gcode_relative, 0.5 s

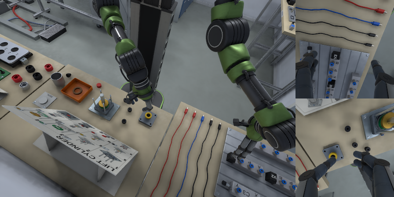R 444 156 117, -4 -8 -100, -34 -94 9, 42, tips 0 -30 145, 12 29 146, -12 29 147. L 442 594 140, 0 0 -100, -100 0 0, 126, tips 0 75 145, 12 -74 147, -12 -74 147. Base. Camera 807 267 726, -56 -12 -82, -35 93 10

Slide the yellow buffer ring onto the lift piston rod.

T1 G91 G1 X-6.2 Y35.0 Z-46.2 A1.8 B-1.6 C10.2 S41.8
